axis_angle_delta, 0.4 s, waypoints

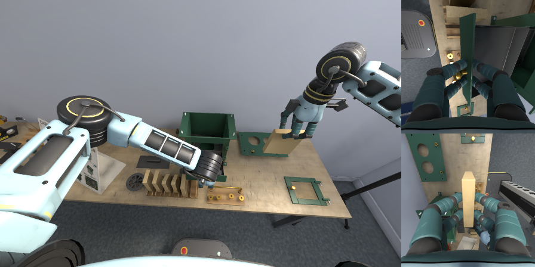R 453 -267 432, 0 0 -100, -100 0 0, 14, tips 19 -14 131, 19 16 131, -19 16 130, -19 -14 130. L 376 -4 221, 28 0 -96, 96 0 28, 1, tips 19 9 130, 19 -8 130, -19 -8 130, -19 9 131. Base. Camera 132 3 789, 64 4 -77, 6 -100 0

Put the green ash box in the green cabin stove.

right position: 0.0 0.0 0.1; gripper: 0.0; thumb: 0.0 1.6 -0.7; index: 0.0 -2.9 -1.6; middle: 0.0 -2.8 -1.6; ring: 0.0 2.8 -1.6
left position: -0.3 0.0 -10.4; rotation: -0.32 -0.93 -0.18 0.6; gripper: 0.0; thumb: 0.0 -2.7 -1.8; index: 0.0 3.6 -2.6; middle: 0.0 3.4 -2.4; ring: 0.0 -4.1 -3.6
base: 0.0 0.0 0.0
